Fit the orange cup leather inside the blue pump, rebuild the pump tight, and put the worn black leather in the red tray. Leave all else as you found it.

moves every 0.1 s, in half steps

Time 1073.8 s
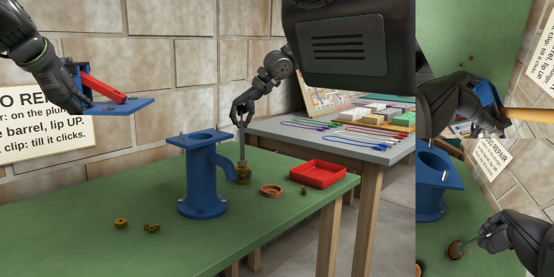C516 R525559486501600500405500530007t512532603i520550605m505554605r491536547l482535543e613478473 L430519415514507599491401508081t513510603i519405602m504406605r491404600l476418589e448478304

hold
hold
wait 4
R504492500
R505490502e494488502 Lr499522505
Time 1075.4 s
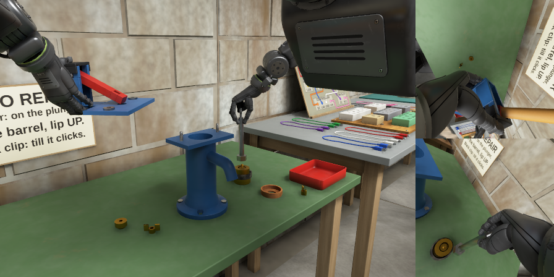C516 R526559498500600500408500539007t512532603i520550604m505554605r491536547l482535543e611478473 L430519415514507599491401508081t513510603i519405602m504406605r490404600l476418589e448478304

R507526558502514499500
R507538549500512500500e466528501
R505542539501510502500e463528500
R505538533501508502500e467526498
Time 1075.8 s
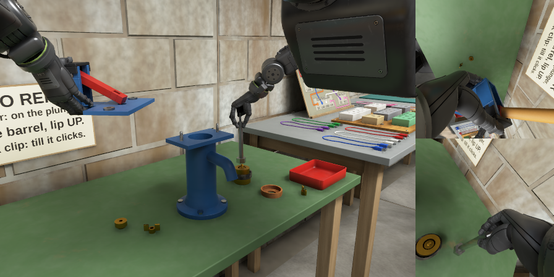C516 R526565507501600499411501545007t512532603i520550604m505554605r491536547l482535543e606481473 L430519415514507599491401508081t513510603i519405602m504406605r490404600l476418589e448478304

R505534522e475526497
R505534513e480532498
R504526505i498492497m500487494
R504518500
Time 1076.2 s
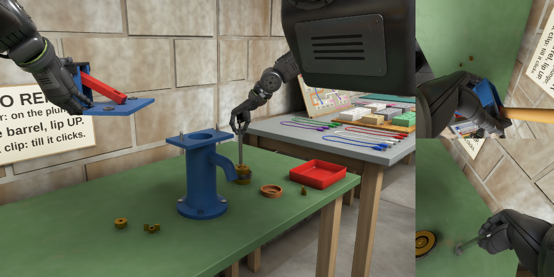C516 R526572510500600499412501547007t512532603i520550605m505554605r491536547l482535543e603486473 L430520415514507599491401508081t513510603i519405602m504406605r490404600l476418589e448478304

R504508498
R505504496 Lr500522505
R505502496
hold
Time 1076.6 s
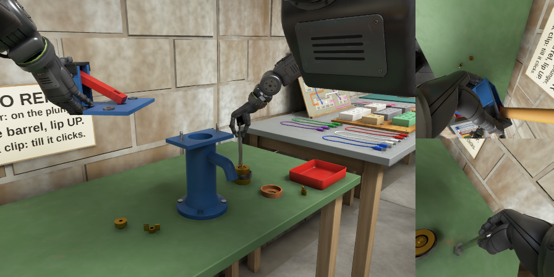C516 R526574511500600500412500547007t512532603i519550605m505554605r491536547l482535543e602487472 L430519415514507599491401508081t513510603i519405602m504406605r491404600l476418589e448478304

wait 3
Rt501514495i499493498m500490495
Rt500505499i500498500m500496499
Rt500499500i500501500m500501500
Ri500502500m500502500
Rt500499500i500502500m500502500
Rt500498500i500502500m500502500
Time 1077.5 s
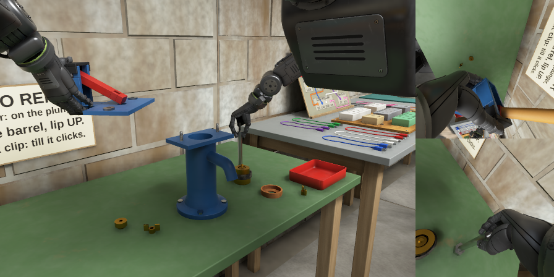C516 R526574511500600500412500547012t512529604i520552605m504556605r491536547l482535543e602487472 L430519415514507599491401508081t513510603i519405602m504406605r491404600l476418589e448478304

Rt500493500i500506500m500505500r500499501l500500501
Rt501486500i500512500m500510500r500498503l501498502
Rt501486500i500511500m501509500r500499505l500499504
Rm501505500l500499503
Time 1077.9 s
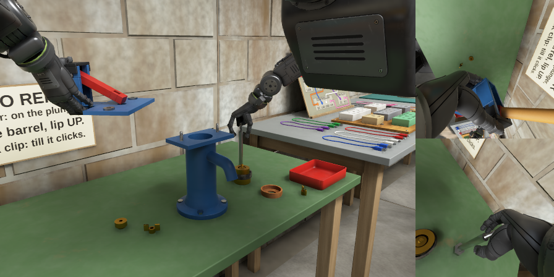C516 R526574511500600500412500547036t512516604i520564605m505566605r491534551l482533546e602487472 L430519415514507599491401508081t513510603i519405602m504406605r491404600l476418589e448478304

Ri500503500r500500502
Rr500500502l500500503
Lr499522505
Rr500500502
Rr500500502
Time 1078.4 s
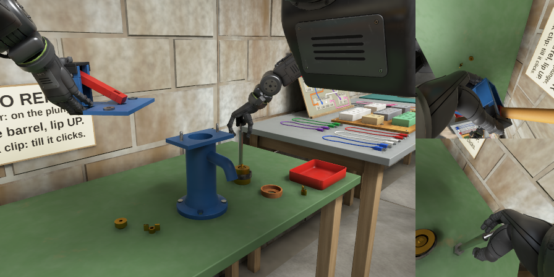C516 R526574511500600500412500547040t512513604i520565605m505566605r492534554l482533549e602487472 L430519415514507599491401508081t513510603i519405602m504406605r490404600l476418589e448478304

Rl501500501
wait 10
R505474496
R504448494
R503418486
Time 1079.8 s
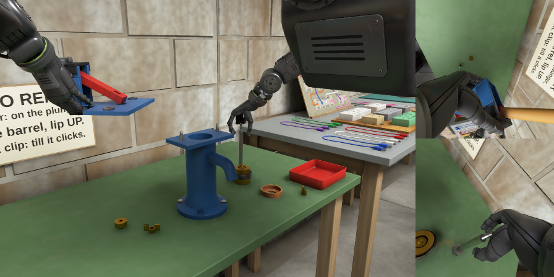C516 R526571510500600500412500547040t513513604i520565605m505566605r492534555l482533550e604485473 L430519415514507599491401508081t513510603i519405602m504406605r490404600l476418589e448478304

R503406471t500497500i500503500m500503500
R504426436t500491500i500509500m500508500
R503460403t500486500i500514500m500513500 Lr500522505
R502498384t500484500i500515500m500515500e521498498
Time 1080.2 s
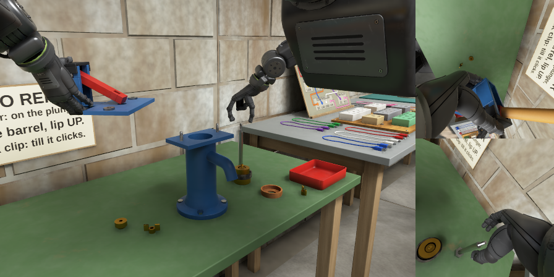C516 R526558502500600500412500547056t512505604i520574605m506574605r492534555l482533550e610477473 L430519415514507599491401508081t513510603i519405602m504406605r491404600l476418589e448478304

R500526385i500511500m500511500
R500562416t500494500i500505500
R502596452
R502614480
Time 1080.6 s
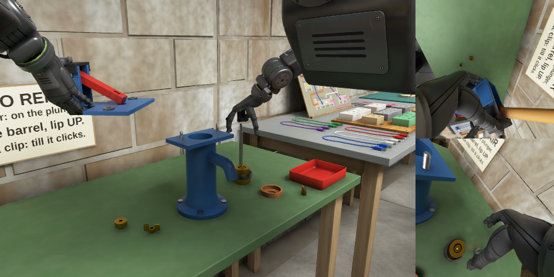C516 R525567487500600500412500547078t512494604i520585605m506584605r492534555l482533550e611484472 L430519415514507599491401508081t513510603i519405602m504406605r491404600l476418589e448477304

R506616493
R506598498
R506576498e477548490
R506544498
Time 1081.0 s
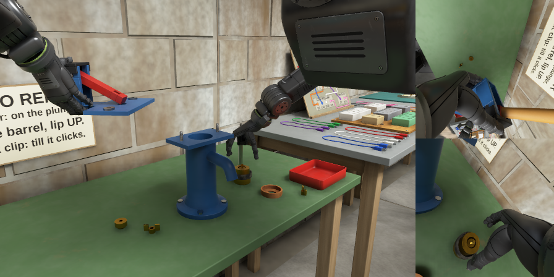C516 R525585486500600500412500547078t512494604i520585605m506585605r492534555l482533550e607496470 L430519415514507599491401508081t513510603i519405602m504406605r491404600l476418589e448477304

hold
R504504498
hold
hold
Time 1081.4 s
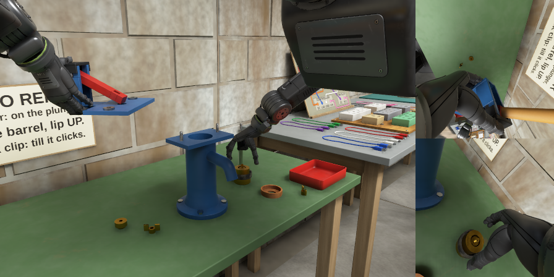C516 R525587486500600500412500547078t512494604i520585605m506585605r492534555l482533550e606498470 L430519415514507599491401508081t513510603i519405602m504406605r491404600l476418589e448478304

hold
Lr499522505
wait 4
R504514498
R504530498
R503542497
R504544498
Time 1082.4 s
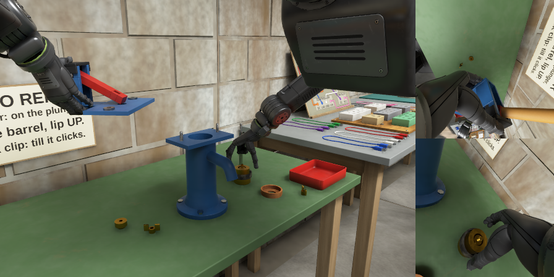C516 R525592486500600500412500547078t512494604i520585605m506585605r492534555l482533550e605501469 L430519415514507599491401508081t513510603i519405602m504406605r491404600l476418589e448478304

R504540498
R505536496
R505522496
R504510498
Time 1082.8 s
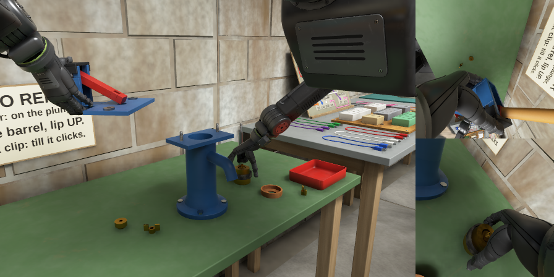C516 R525598486500600500412500547078t512494604i520585605m506585605r492534555l482533550e604506467 L430519415514507599491401508081t513510603i519405602m504406605r491404600l476418589e448478304

hold
hold
hold
Rt500506500i500495500m500496500
hold
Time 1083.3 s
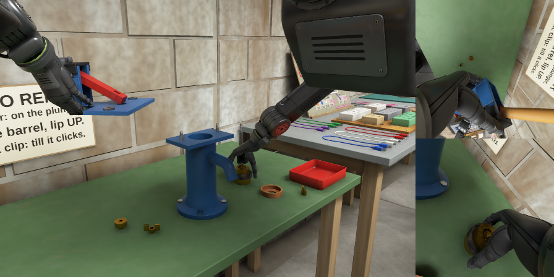C516 R525599486500600500412500547072t512497605i520581606m506583605r492534555l482533550e603506467 L430519415514507599491401508081t513510603i519405602m504406605r491404600l476418589e448478304

Rt500505500i500496500m500496500
Rt500505500i500496500m500495500
Rt500506500i500496500
Ri500496500m500495500
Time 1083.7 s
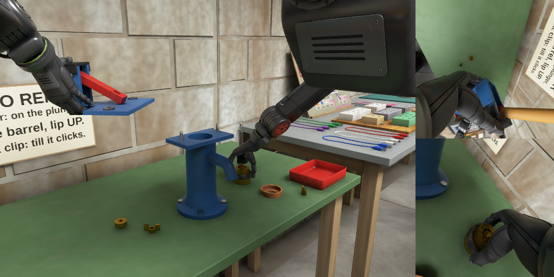C516 R525599486500600500412500547062t512503604i520577606m505578605r492534555l482533550e603506467 L430519415514507599491401508081t513510603i519405602m504406605r490404600l476418589e448478304

Rt500505500i500496500m500495500 Lr500522505
Rt500500501i500496500m500495500
Rt500504500i500499500m500499500
Rt501512499i500496500m500496499r500500499l500500499
Rt501520498i500493500m500493499r500500497l500500498
Rt501520498i499492500m500492499
Rt501520498i499490500m500489499l501500498
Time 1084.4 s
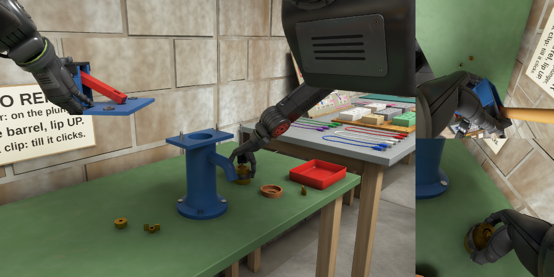C516 R525599486500600500412500547056t513506604i520575605m505575605r492534552l482533548e603506467 L430519415514507599491401508081t513510603i519405602m504406605r491404600l476418589e448478304

Rr500500498l501500498
Rr500500498
Ri499490500r500500498l500500498
hold
Rr500500498l500500498
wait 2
R504478498r500501498l500501499
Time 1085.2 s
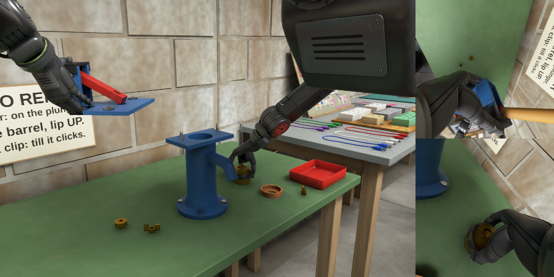C516 R525599486500600500412500547056t513506604i520574605m505575605r492534549l482533544e603506467 L430519415514507599491401508081t513510603i519405602m504406605r491404600l476418589e448478304

R504456498
R504436498 Lr499522505
R507426501
R522434511e519448516
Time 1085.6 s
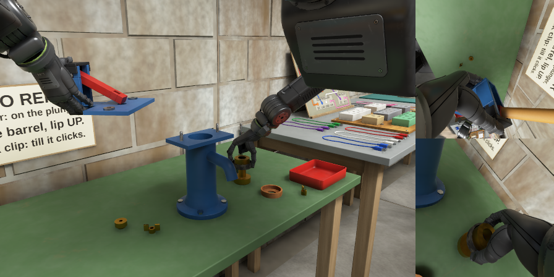C516 R525589486500600500412500547056t513506604i520574605m505574605r492535547l482534543e606501469 L430519415514507599491401508081t513510603i519405602m504406605r491404600l476418589e448478304

R542448524e527452513
R569470541t500520498r500501500l500501499e536458509
R587484553e545462505
R599498561e540466503
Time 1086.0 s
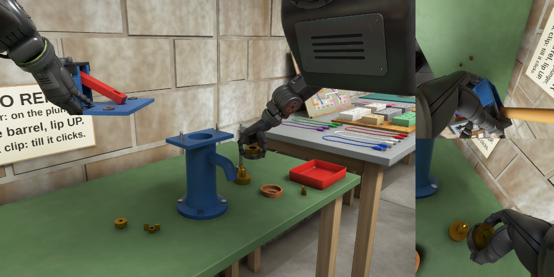C516 R534584492500600500412500547056t513506604i520574605m505574605r492535547l482535543e613493471 L430519415514507599491401508081t513510603i519405602m504406605r491404600l476418589e448478304

R599508561
R579538550
R557570533
R530586516
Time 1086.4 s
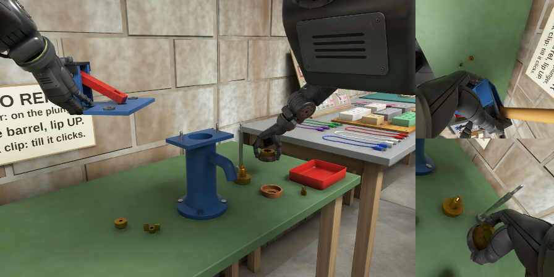C516 R549592502500600500412500547056t512506604i520574605m505574605r492536547l482535542e617493470 L430519415514507599491401508081t513510603i519405602m504406605r490404600l476418589e448478304

R515580505
R506562500
R506542498
R503522497
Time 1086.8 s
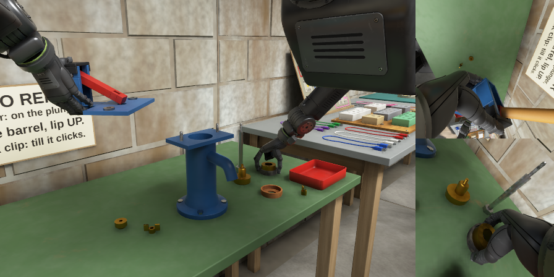C516 R550603503500600500412500547056t512506604i520574605m505574605r492536547l482535542e613502468 L430519415514507599491401508081t513510603i519405602m504406605r490404600l476418589e448478304

hold
R503500497
hold
Lr500522505
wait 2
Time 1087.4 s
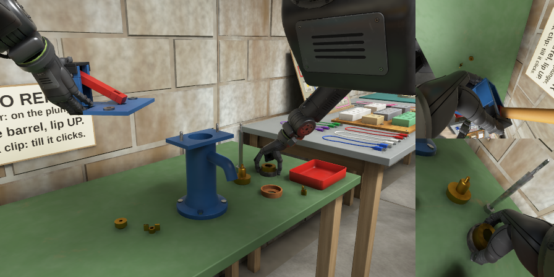C516 R549604502500600500412500547056t512506604i520574605m505574605r492536547l482535542e613503468 L430519415514507599491401508081t513510603i519405602m504406605r491404600l476418589e448478304

hold
Rt502519498i499491500m500491499
Rt501509500i499496500m500495500
Rt499500500i500501500m500500501
Rt499499500m500501500
Rt499499500i500502500m500502500
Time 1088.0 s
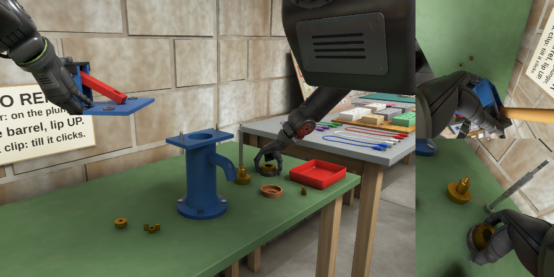C516 R549604502500600500412500547060t512503604i520576605m505576606r492536547l482535542e613503468 L430519415514507599491401508081t513510603i519405602m504406605r491404600l476418589e448477304

R504500498t500499500i500502500m500502500
Rt500497500i500503500m500503500
Rt500491500i500508500m500510500r500499503l500499501
Rt500491500m500512499l500498504
Rm500511499r500498504l500499503
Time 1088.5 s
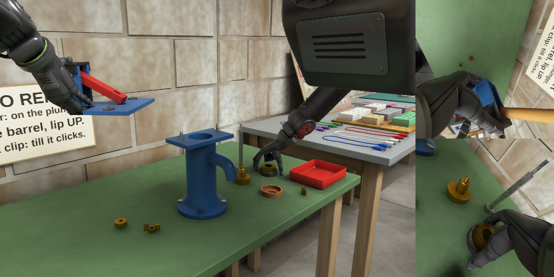C516 R549604503500600500412500547079t512494605i520584605m505586605r492535550l482534545e612503468 L430519415514507599491401508081t513510603i519405602m504406605r491404600l476418589e448477304

Rm500504499r500499505l501499505
R503484497m500498500
R503464497m500496500l501499503
R505442496t500501500r500500502
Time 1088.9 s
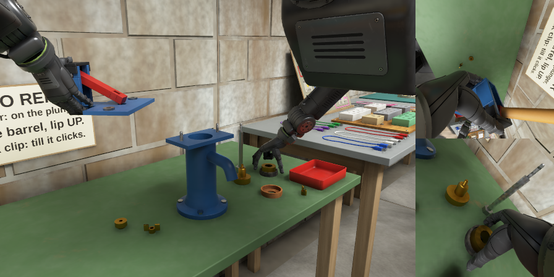C516 R549600502500600500412500547079t512493604i520585605m505586605r492534554l482533549e613502468 L430519415514507599491401508081t513510603i519405602m504406605r491404600l476418589e448478304

R504428494l500500501 Lr499522505
R500436470
R498456436
R494476407
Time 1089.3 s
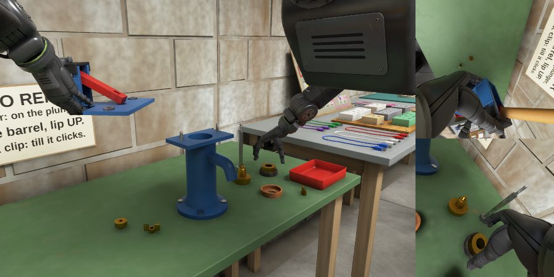C516 R549591496500600500412500547078t512494604i520585605m505585605r492534556l482533550e620496469 L430519415514507599491401508081t513510603i519405602m504406605r490404600l476418589e448478304

R494488390e546528481
R491494383e533534480
R489496379
R490506385
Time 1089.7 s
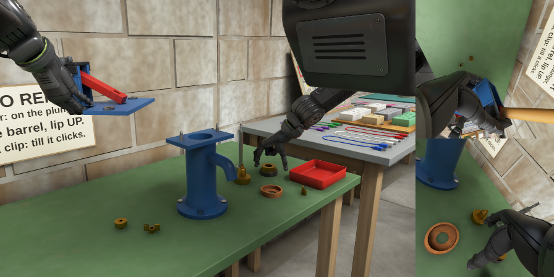C516 R546590477500600500412500547078t512494604i520585605m505585605r492534556l482533550e628501465 L430519415514507599491401508081t513510603i519405602m504406605r490404600l476418589e448478304

R491520393
R494534418
R498544449
R501536476
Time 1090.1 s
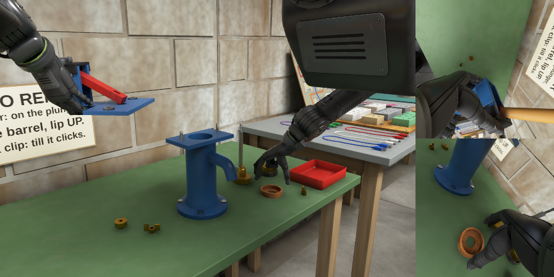C516 R545595465500600500412500547078t512494604i520585605m505585605r492534556l482533550e628509462 L430519415514507599491401508081t513510603i519405602m504406605r490404600l476418589e448478304

R503522490
hold
R504500498500500500500
hold
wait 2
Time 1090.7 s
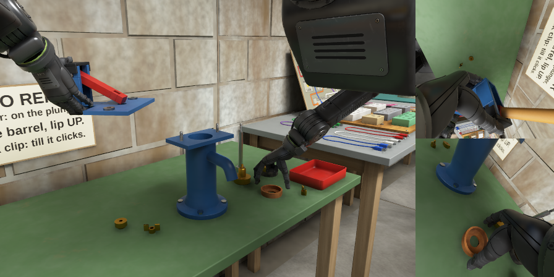C516 R545598463500600500412500547078t512494604i520585605m505585605r492534556l482533550e627511461 L430519415514507599491401508081t513510603i519405602m504406605r490404600l476418589e448478304

hold
Lr500522505
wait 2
R504512498
R504524498
R504530498
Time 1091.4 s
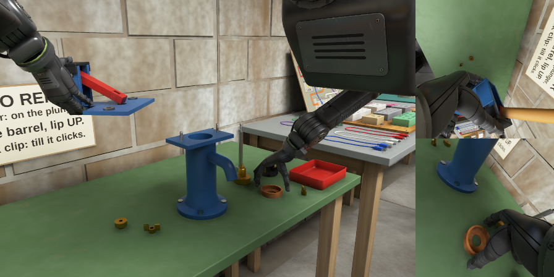C516 R545600463500600500412500547078t512494604i520585605m505585605r492534556l482533550e627512461 L430519415514507599491401508081t513510603i519405602m504406605r491404600l476418589e448478304

R504526498e486514497
R504518498e489508500
R504508498e492502501
hold
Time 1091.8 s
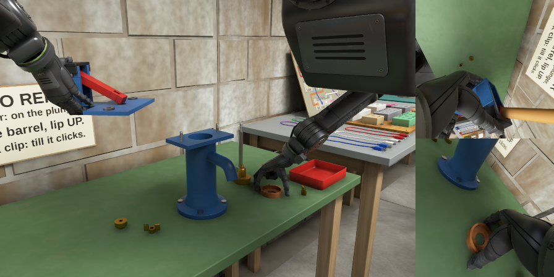C516 R545603463500600500412500547078t512494604i520585605m505585605r492534556l482533550e626514460 L430519415514507599491401508081t513510603i519405602m504406605r491404600l476418589e448478304

hold
hold
Rt500503500i500497500m500496500
Rt500505500i500495500m500494500
Rt500505500m500494500
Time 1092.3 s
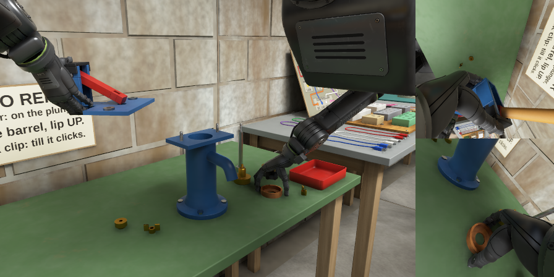C516 R545603463500600500412500547070t512498605i520580606m505581605r492534556l482533550e625514460 L430519415514507599491401508081t513510603i519405602m504406605r491404600l476418589e448478304

Rt500504500i500496500m500494501
Rt500505500i500496500m500495501 Lr499522505
Rt500505500i500496500m500495500
Rt500505500i500496500m500495500
Rt500501500i500496500m500499500
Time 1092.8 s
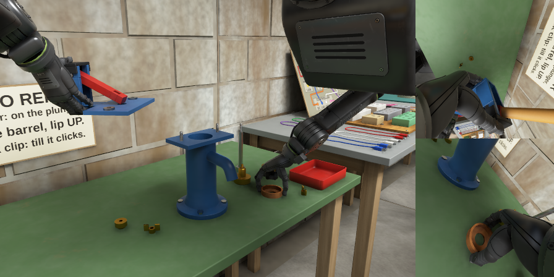C516 R545603463500600500412500547059t513503604i520575605m505574606r492534556l482533550e625514460 L430519415514507599491401508081t513510603i519405602m504406605r490404600l476418589e448478304

Rt500499500i500496500
Rt500503500i500499500m500499500
Rt500509500i500499500m500496499r500500499l500500499
Rt501514500i500497500m500494499r500500497l500500498
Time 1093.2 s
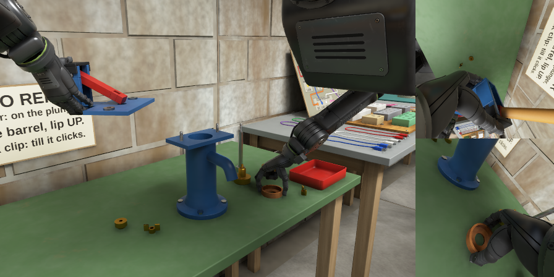C516 R545603463500600500412500547058t512504604i520574605m505574605r492534555l482533549e625514460 L430519415514507599491401508081t513510603i519405602m504406605r490404600l476418589e448478304

Rt501513500i499495500m500494499l501500498
Rt501513499i499493500m500493499r500500497l501500498
Rm500492499l501500498
Rr500500498l500500498
Rr500500498l500500498
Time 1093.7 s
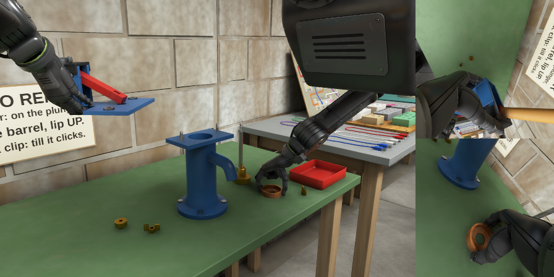C516 R545603463500600500412500547054t513506604i520573605m505573605r492533551l483533546e625514460 L430519415514507599491401508081t513510603i519405602m504406605r490404600l476418589e448478304

hold
Rt500512500i500494500r500500498l500501498
hold
hold
R502498499r499501499l500501499
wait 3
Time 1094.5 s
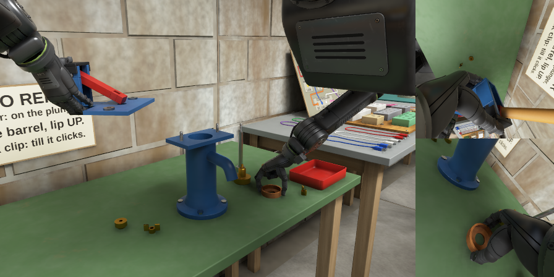C516 R545603463500600500412500547054t513506605i520573605m505573605r491534548l482535543e625514460 L430519415514507599491401508081t513510603i519405602m504406605r491404600l476418589e448478304

Rr500501499 Lr500522505
hold
R504486498
R504464498
R504442500
R504426498
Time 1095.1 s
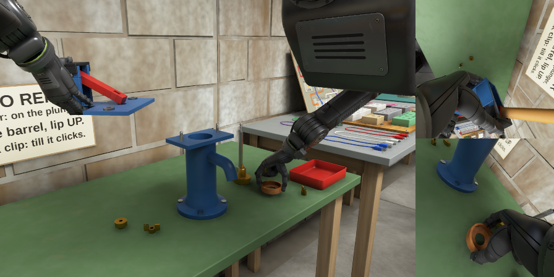C516 R545599464500600500412500547054t513506605i520573605m505573605r492535548l482535543e627511461 L430519415514507599491401508081t513510603i519405602m504406605r491404600l476418589e448478304

R495424509
R481428523
R463448546e468464526
R444472569e440472529
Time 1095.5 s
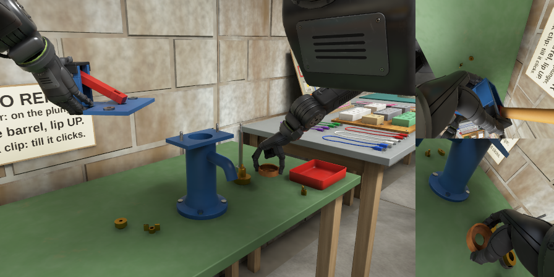C516 R543588466500600500412500548054t513506605i520573605m505573605r492535548l482535543e627504464 L430519415514507599491401508081t513510603i519405602m504406605r491404600l476418589e448478304

R432490582
R427498586
R436498576
R450498562
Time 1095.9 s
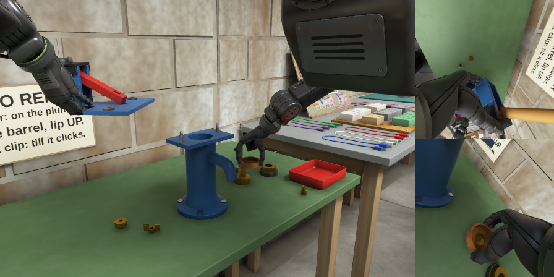C516 R531586480501600499412501547054t513506605i520573605m505573605r492535548l482535543e614502468 L430520415514507599490401508081t513510603i519405602m504406605r491404600l476418589e448478304

R469496541
Lr499522505
hold
hold
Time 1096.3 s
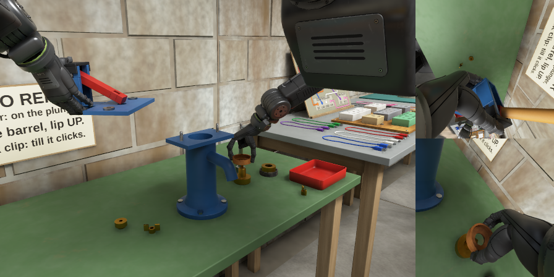C516 R525586486500600500412500547054t513506605i520573605m505573605r492535548l482535543e609501469 L430519415514507599491401508081t513510603i519405602m504406605r491404600l476418589e448478304

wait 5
R504498498
hold
hold
hold
hold
R504500498
R504502498
R504504498
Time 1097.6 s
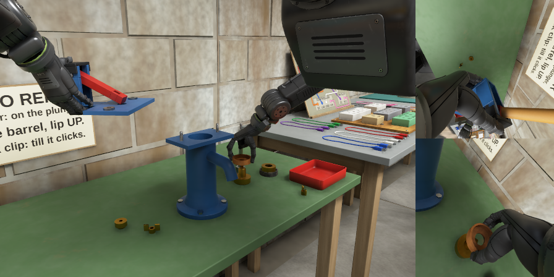C516 R525587486500600500412500547054t513506605i520573605m505573605r492535548l482535543e609501469 L430519415514507599491401508081t513510603i519405602m504406605r490404600l476418589e448478304

R504508498
R503510497
R503512497
R504512498
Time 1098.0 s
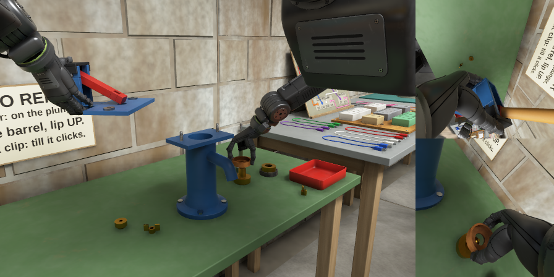C516 R525588486500600500412500547054t513506605i520573605m505573605r492535548l482535543e608502469 L430519415514507599491401508081t513510603i519405602m504406605r490404600l476418589e448478304

R504512498
R504512498 Lr500522505
R504512498
R504512498
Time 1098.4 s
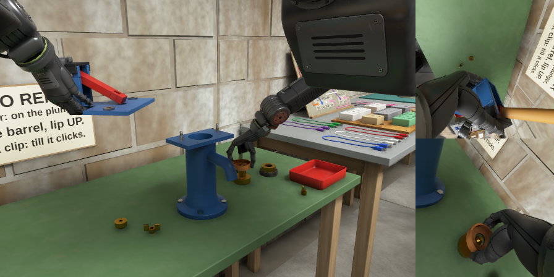C516 R525591486500600500412500547054t513506605i520573605m505573605r492535548l482535543e607504468 L430519415514507599491401508081t513510603i519405602m504406605r491404600l476418589e448478304

R506512498
R506512498
R504514498t499512499m500495500r500501499
R502514499
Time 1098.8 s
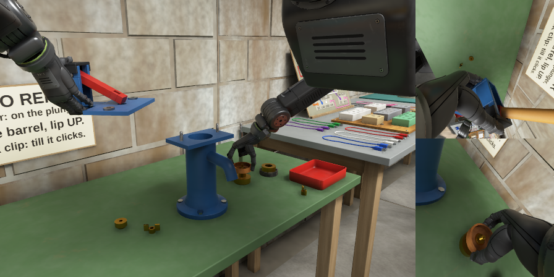C516 R525593486501600500412501547054t512506605i520572605m505572605r492535547l482535543e607506467 L430519415514507599491401508081t513510603i519405602m504406605r491404600l476418589e448478304

R502514499
R504512498e488506498
R506512498e488504498
R506512498
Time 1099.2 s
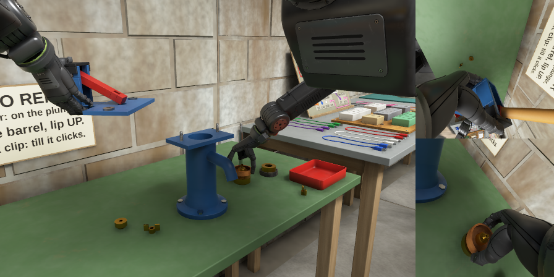C516 R525596486500600500412500547056t511505604i520573605m505573606r492536547l482535543e606507467 L430519415514507599491401508081t513510603i519405602m504406605r491404600l476418589e448478304

R504512498t502513500i499495500
R504514498
R504510498
R504506498 Lr499522505
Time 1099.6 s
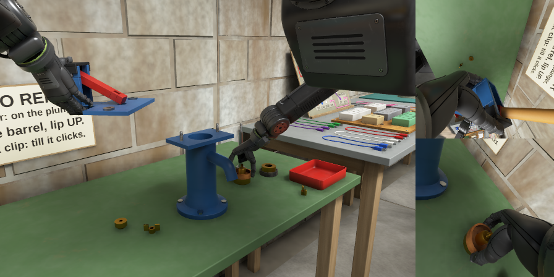C516 R525599486500600500412500547056t512504604i520573605m505573606r492536547l482535543e605508466 L430519415514507599491401508081t513510603i519405602m504406605r491404600l476418589e448478304

hold
hold
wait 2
R504498498
hold
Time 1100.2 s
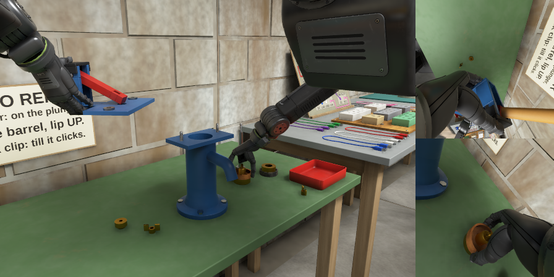C516 R525599486500600500412500547057t512504604i520573605m505573606r492536547l482535543e605508466 L430519415514507599491401508081t513510603i519405602m504406605r491404600l476418589e448478304

hold
hold
R504498498
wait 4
Rt500508500i500497500m500496500
Rt500501500i500499500m500499500
Rt500499500i500501500m500501500
Rt500499500i500502500m500502500
Rt500498500i500503500m500502500
Rt500498500i500503500m500503500
Rt500493500i500507500m500508500r500499502l500499502
